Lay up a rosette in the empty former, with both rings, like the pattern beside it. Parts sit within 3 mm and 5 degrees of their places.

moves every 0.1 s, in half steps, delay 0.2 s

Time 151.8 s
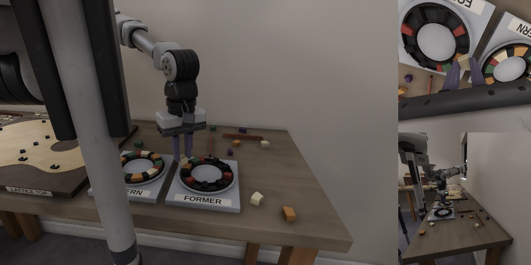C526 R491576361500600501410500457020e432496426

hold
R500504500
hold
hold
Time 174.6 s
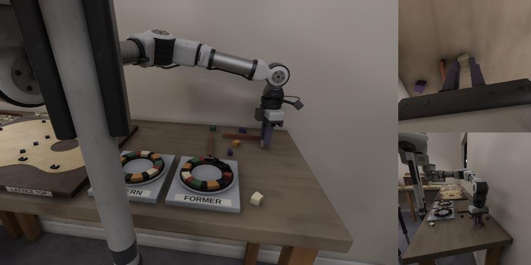C526 R559586409500600500509500400020e471511415

R451454433500472500500
R436480411498462502500
R427496399498458502500
R422500392498456502500
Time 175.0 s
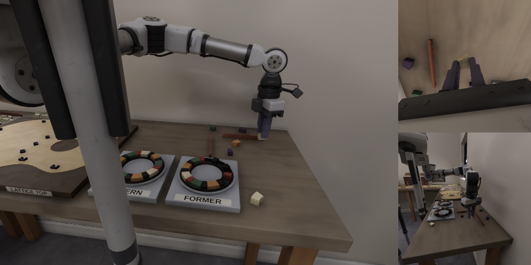C526 R551576398500600501525501403020e465503417

R419500390498456500500
R422502392498456500500
R424502393498456502500
R427502397498458502500
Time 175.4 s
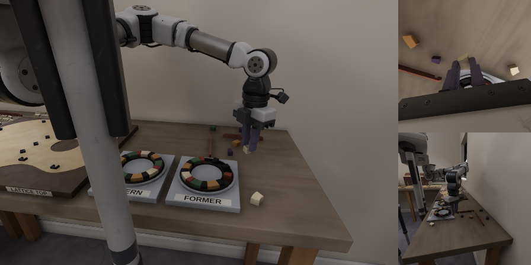C526 R534575375500600500555500416020e459496419

R439504415500464500500
R454506436500472500500
R474514463498484502500
R488520484498492502500
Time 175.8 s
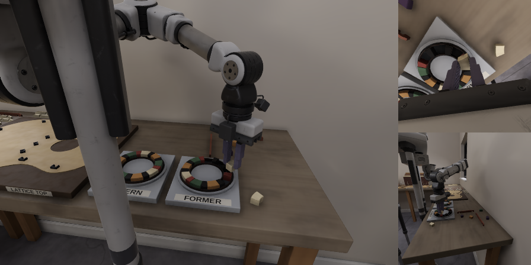C526 R520576356500600501576500435020e459490417

R497514495
hold
hold
hold
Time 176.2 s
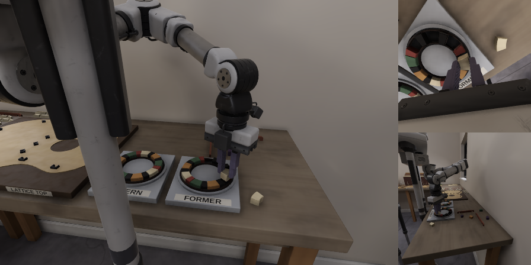C526 R518579352499600500580501440020e462491416

R500502500500500498500
R500504500
R500508500
R500508500
R500508502
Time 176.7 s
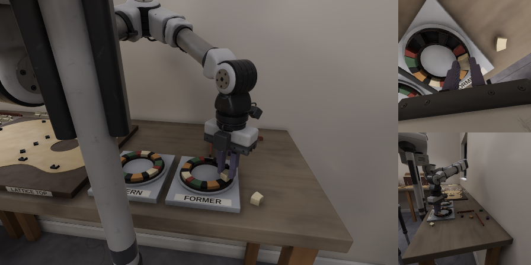C526 R518579352500600500580500439020e461491416

R498508502
R497506503
R498504502
R500504500
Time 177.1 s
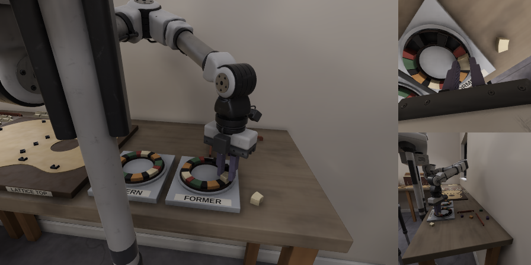C526 R517581352500600500580500439020e462492416

R500506500
R500506500
R500508500
R500508500
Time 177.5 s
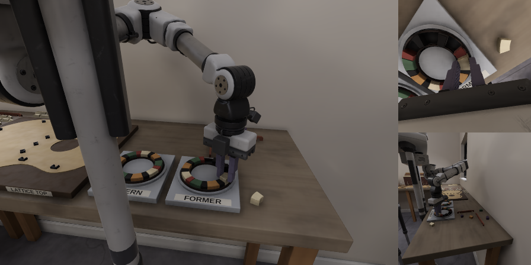C526 R517582352500600500580500439020e462492416

R498508500
R498508500
R500506500
hold
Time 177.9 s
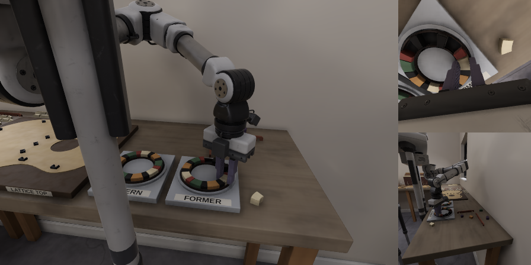C526 R517584352500600500580500439020e462493416

hold
R500504500500500500510
R500504500500500500509
hold
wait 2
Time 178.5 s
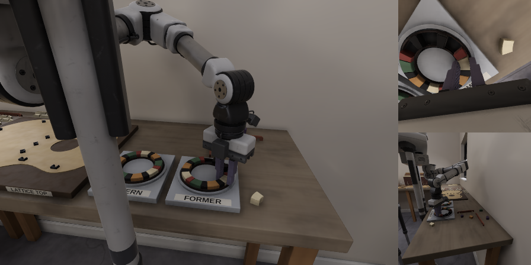C526 R517584352500600500580500439022e462493416

hold
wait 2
R504482499
R507464494500502500500
R520460488500504500500
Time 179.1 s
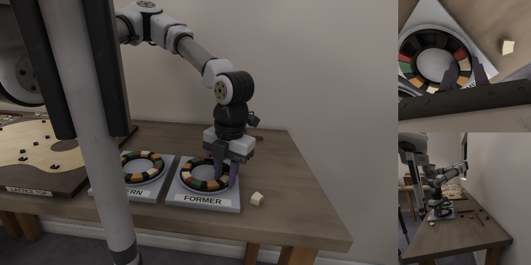C526 R517585352500600500580500439029e462494416

R536468478500506500500
R554482466500506500500
R565496458500508500500
R558514463500508500500
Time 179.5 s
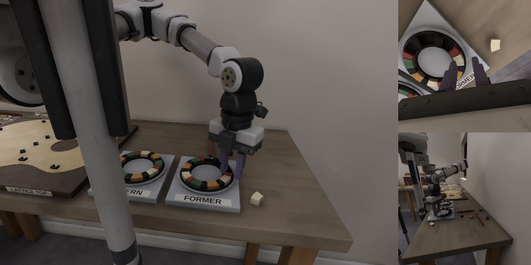C526 R521577350500600500578500437029e465491414

R545528472500506500500
R527532484
R513528493
R504516499
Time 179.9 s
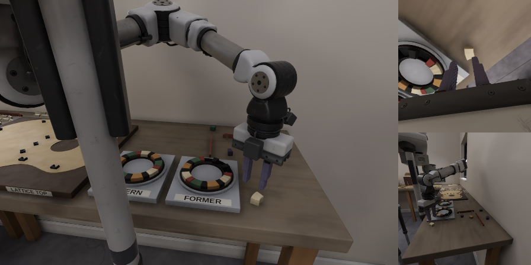C526 R533580343499600500575501434029e477495407

hold
hold
hold
R500508500
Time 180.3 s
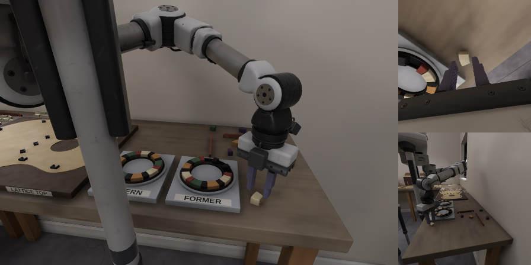C526 R535583342499600500575501433029e479497406

R500514500
R500520500
R502522500500502500471
R502518500
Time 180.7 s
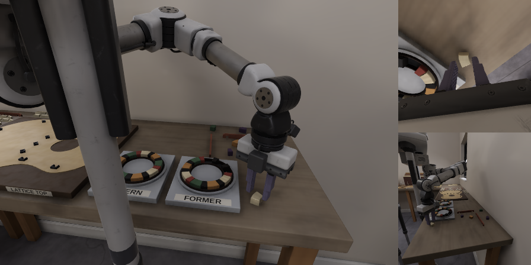C526 R535585342500600500575500433029e479498406

R500508500
hold
hold
hold
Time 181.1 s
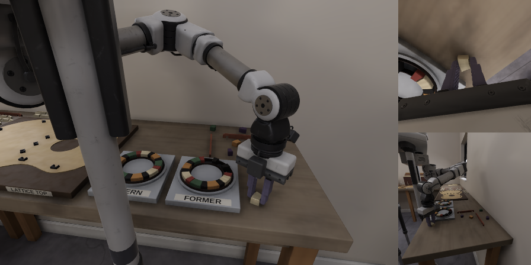C526 R535588342499600500574501433021e480500406

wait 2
R498482502
R495464505500504500500
R482446522500520500500
R466440544500536500500
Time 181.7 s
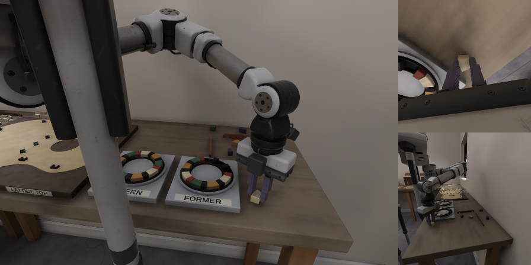C526 R535586342500600500574500432020e480499406

R446458571500556500500
R429482591500572500500
R421498601500582500500
R421502601502582500500
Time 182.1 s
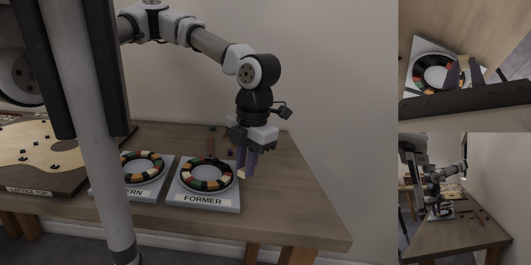C526 R526576353500600500548500412020e468493413

R432504586502570500500
R450506564502554502500
R471514537500532502500
R487518517500514502500
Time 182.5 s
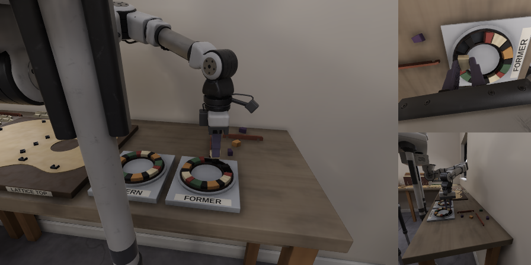C526 R511576372501600500496500400020e442494423

R497514505
R500504502500502500500
hold
R500500500
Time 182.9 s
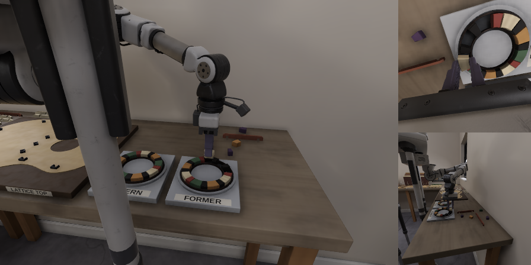C526 R508579376500600500485500401020e437495425

hold
R500502498502498500500
R500504498502496500500
R500506498
R500508500
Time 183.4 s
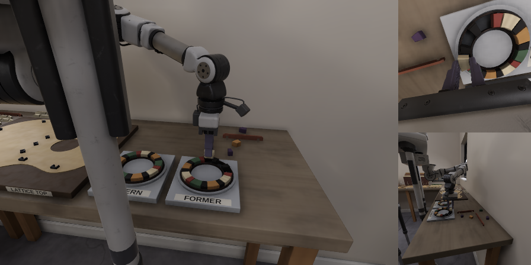C526 R508579376500600500485500401020e437495425

R500508498
R499508496
R499506496
R500506498
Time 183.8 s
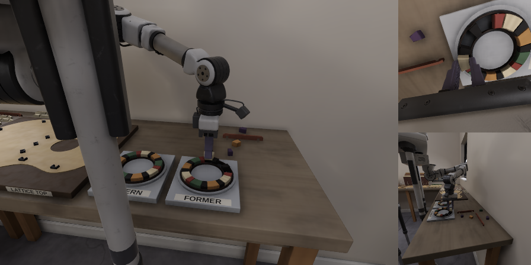C526 R508580376500600501487501401020e437496425

R500506498
R500506498
R500506500
R500506500
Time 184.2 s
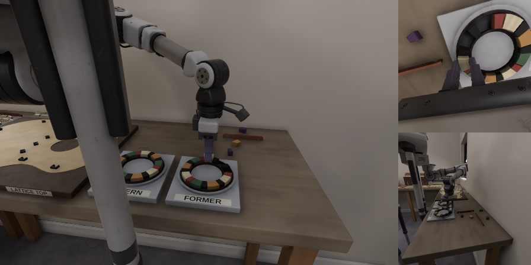C526 R508582375500600501487501401020e438497425

R500508500
R500508500
R500508500
R500506500
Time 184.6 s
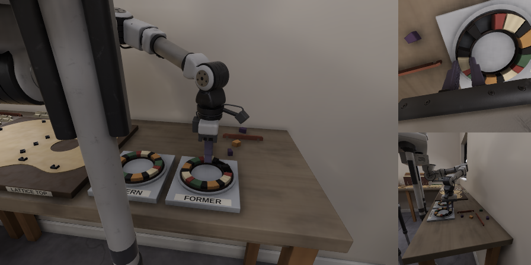C526 R508583375500600501486501401020e438497425

hold
hold
R500504500500500500510
R500504500500500500509
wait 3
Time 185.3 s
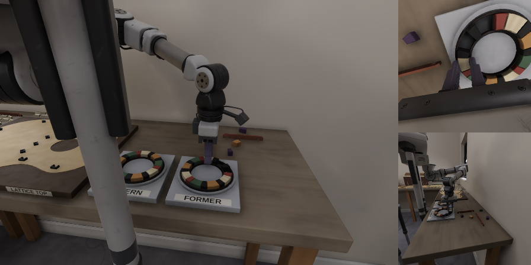C526 R508584375500600501486501401020e439498425

hold
hold
hold
R503482503500498500500
R506464509500494500500
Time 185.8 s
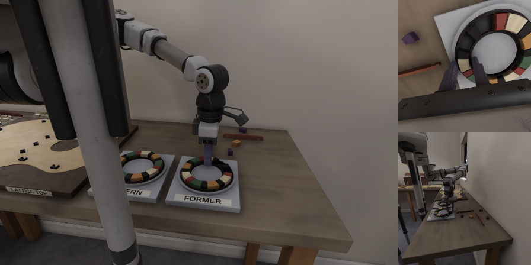C526 R508585375500600501486501401029e439498425

R520460526500482500500
R537466547500470500500
R556480572498454500500
R572494589498444500500
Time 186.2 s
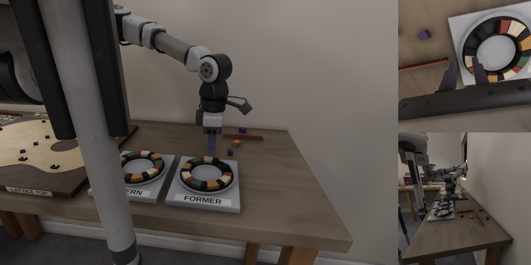C526 R511578379500600501496501400029e437495425

R578500596500440500500
R576504596502440500500
R562516581500448500500
R546530562500460500500
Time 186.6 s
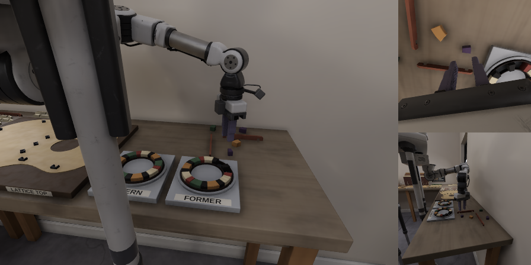C526 R526576398499600500536500407029e441496424

R528534535502476500500
R514530516502490498500
R503518505
hold
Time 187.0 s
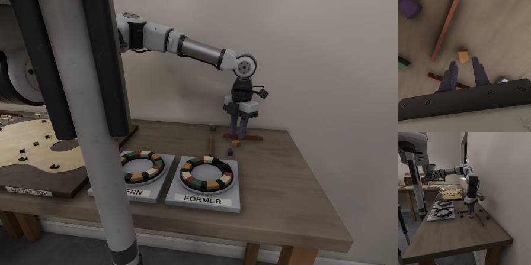C526 R534582409499600500558501419029e448500423

hold
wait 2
R500506498500498500500
R502512498500496500500
R502520498500496502500
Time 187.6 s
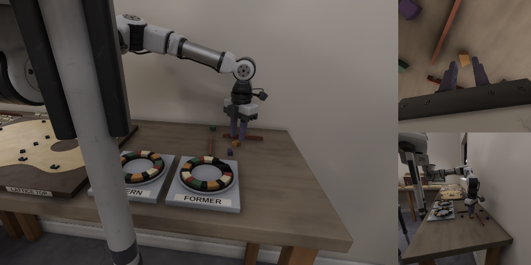C526 R534584409500600500558500419029e448502424

R500524500500496502471
R500518500
hold
hold
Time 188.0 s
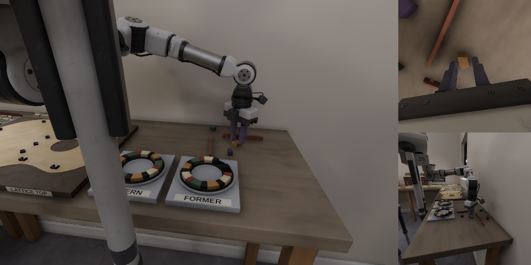C526 R534588409499600500561501421029e450503424

R500500502
hold
hold
hold
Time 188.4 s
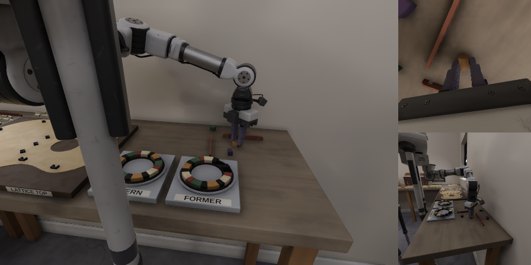C526 R534588409499600500561501421020e450504424

hold
R500482498
R497464495500506500500
R490446482500522500500
R482440463500542500500
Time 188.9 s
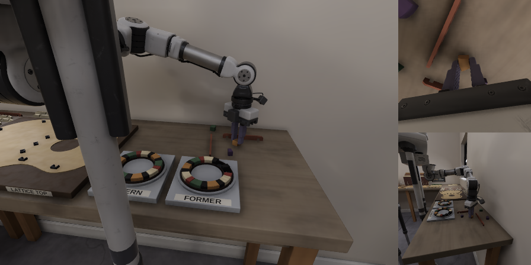C526 R534586409499600500561501420020e450503423

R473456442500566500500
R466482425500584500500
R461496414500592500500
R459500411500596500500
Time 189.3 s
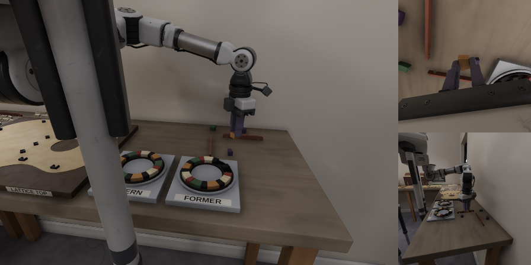C526 R530576400500600501527501404020e446497423

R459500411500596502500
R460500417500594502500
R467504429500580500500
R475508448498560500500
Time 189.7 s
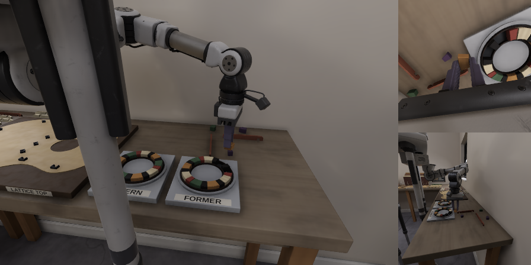C526 R521575381500600501458501409020e445497424

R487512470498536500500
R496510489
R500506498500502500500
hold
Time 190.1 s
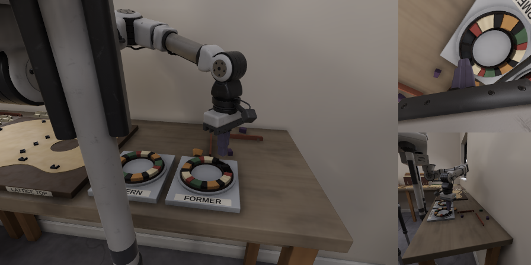C526 R517577371501600501427501432000e446498424

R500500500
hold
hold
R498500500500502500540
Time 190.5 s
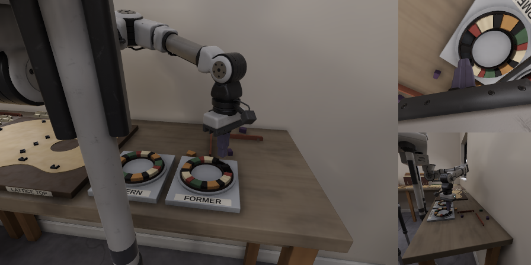C526 R517578371501600501427501432000e447498423

R495500505500510500540
R486500511500524500540
R472500522500544500540
R460500533500562500531
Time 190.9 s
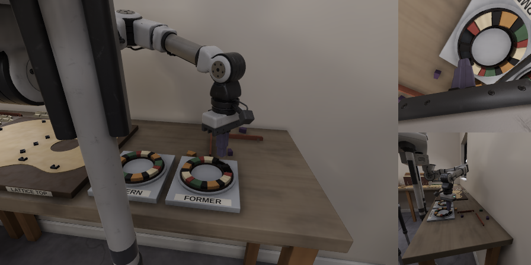C526 R516578372501600501423501436003e446498424

R451500541500576502500
R444500547502584502500
R443500547502586500500
R446502544500584500500
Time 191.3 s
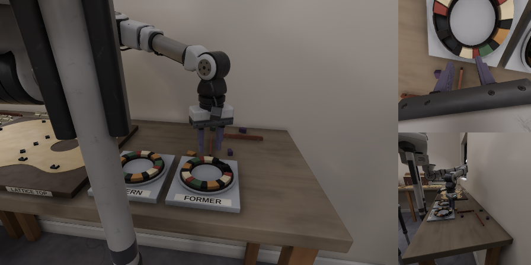C526 R507578379500600500402500479041e435499426

R455502536500572502500
R467504527500556502500
R481510516500534502500
R491516508500514502500
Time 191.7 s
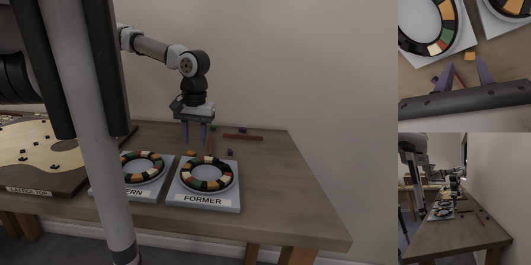C526 R496578387501600500406501535041e418500427

R498512502500504500500
R500504500
hold
hold
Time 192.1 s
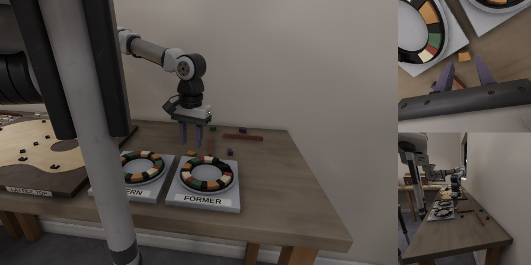C526 R495580389500600500411500545041e415502427

R503508503500504502500
R506518507500508502500
R505524505500506500500
R502526502
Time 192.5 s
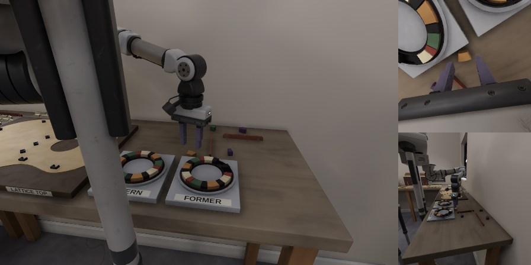C526 R495581389500600500412500547041e416502427

R502526500500502500500
R502522500
R500514500
R498508500
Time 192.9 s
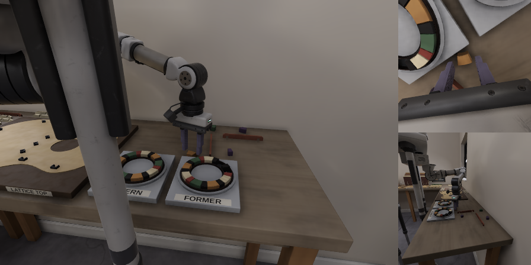C526 R496587390500600500413500549041e417505428

hold
hold
R500500502500500500478
hold
R500502500
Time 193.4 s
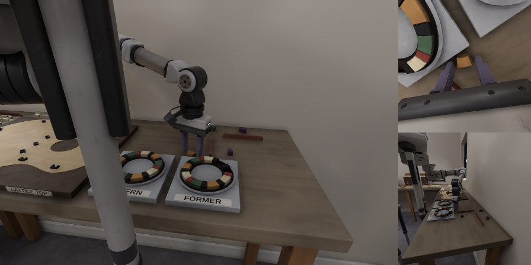C526 R495588390500600500413500549041e417506428

hold
hold
hold
hold
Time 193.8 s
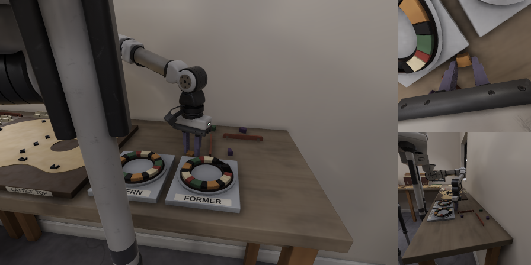C526 R495588390500600500413500549028e417506428

hold
R500498502
R501494504
R501492512
R502494518
R500498520
R500502518
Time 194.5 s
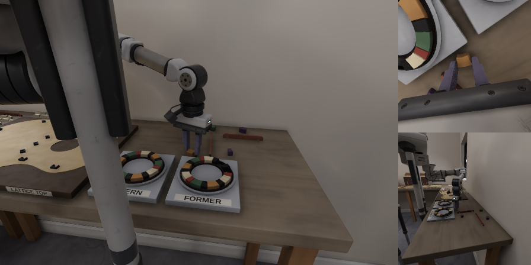C526 R496587392500600500413500549028e417505428

R501506512
R502508508
hold
R500502500500500500512
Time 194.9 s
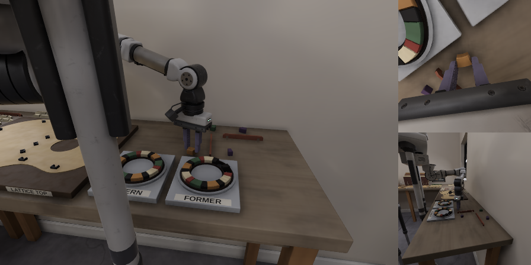C526 R496588395500600500413500549028e415505428

hold
hold
hold
hold
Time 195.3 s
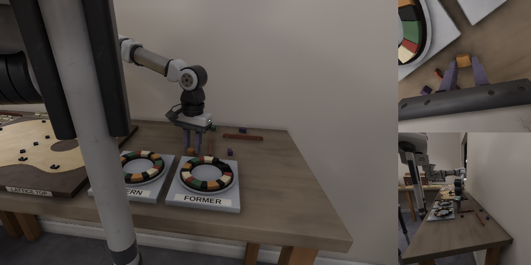C526 R496588395500600500413500549032e415506428

hold
R500498500500500500489
R500486500500498500500
R500472500500492500500
R500474500500474500500
R500486498500456500500
